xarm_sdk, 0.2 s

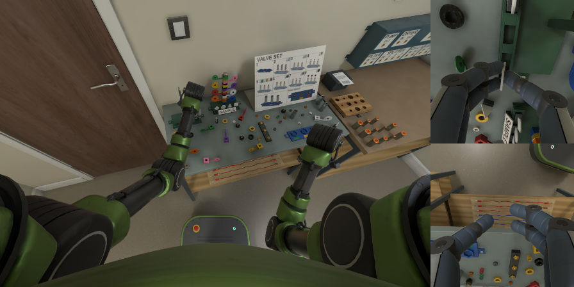R 384 -392 915, 0 0 -100, -37 93 0, 20, tips 0 -19 145, 12 18 147, -12 18 147. L 686 100 848, -1 -1 -100, 97 25 -1, 0, tips 0 9 144, 12 -6 146, -12 -6 146. Base. Head 0 60. Camera 101 -1 1551, 50 0 -87, 0 -100 0
right.set_servo_cartesian([383.8, -391.9, 914.7, -179.8, 0.0, -158.1])
right.set_gripper_position(135)
right.move_thumb(0.0, -19.4, 145.3)
right.move_index(11.5, 17.7, 146.7)
right.move_middle(-11.5, 17.7, 146.7)
left.set_servo_cartesian([685.6, 99.8, 848.3, -179.6, 0.4, 104.5])
left.set_gripper_position(0)
left.move_thumb(0.0, 8.6, 144.2)
left.move_index(11.5, -6.0, 146.1)
left.move_middle(-11.5, -5.9, 146.2)
base.move(0.0, 0.0, 0.0)
head.move(-0.1, 60.0)

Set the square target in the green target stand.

right.set_servo_cartesian([383.6, -392.2, 914.6, -179.8, 0.0, -158.1])
right.set_gripper_position(137)
right.move_thumb(0.0, -19.4, 145.7)
right.move_index(11.5, 18.2, 147.0)
right.move_middle(-11.5, 18.2, 147.0)
left.set_servo_cartesian([688.1, 102.2, 845.1, -179.9, 0.4, 104.6])
left.move_thumb(0.0, -1.5, 139.4)
left.move_index(11.5, 1.9, 142.4)
left.move_middle(-11.5, 2.0, 142.5)
base.move(0.1, 0.1, 0.0)
